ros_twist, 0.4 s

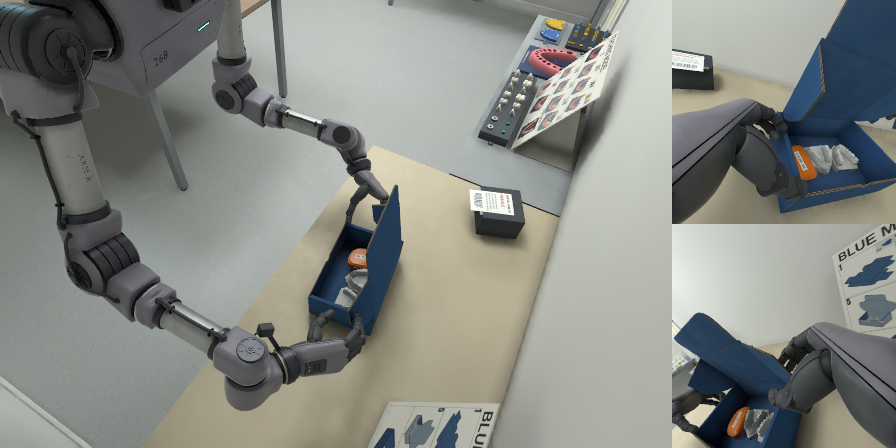R 501 -199 160, -7 92 -38, 99 11 9, 35, tips 15 22 124, 23 73 126, 5 72 126, -13 72 122, -33 72 110. L 438 95 86, 7 -79 -61, -99 -12 4, 73, tips 17 -3 124, 25 -94 125, 5 -87 125, -14 -86 122, -36 -86 110. Base. Camera 626 -554 944, -24 57 -79, 91 42 3

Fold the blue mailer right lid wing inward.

right_twist: {linear: {x: -0.065, y: 0.095, z: 0.002}, angular: {x: 0.00, y: 0.00, z: 0.00}}
right_gripper: {position: 0.041}
right_thumb: {thumb_x: 0.000, thumb_y: -0.007, thumb_z: 0.000}
right_index: {index_x: 0.001, index_y: 0.009, index_z: 0.000}
right_middle: {middle_x: 0.000, middle_y: 0.006, middle_z: 0.000}
right_ring: {ring_x: -0.001, ring_y: 0.005, ring_z: 0.000}
right_little: {little_x: -0.001, little_y: 0.005, little_z: 0.000}
left_twist: {linear: {x: 0.000, y: 0.000, z: 0.000}, angular: {x: 0.00, y: 0.00, z: 0.00}}
left_gripper: {position: 0.059}
left_thumb: {thumb_x: 0.000, thumb_y: 0.017, thumb_z: -0.001}
left_index: {index_x: 0.000, index_y: -0.009, index_z: 0.001}
left_middle: {middle_x: 0.000, middle_y: -0.003, middle_z: 0.000}
left_ring: {ring_x: 0.000, ring_y: 0.000, ring_z: 0.000}
left_little: {little_x: 0.000, little_y: 0.000, little_z: 0.000}
cmd_vel: {linear: {x: 0.000, y: 0.000}, angular: {z: 0.000}}
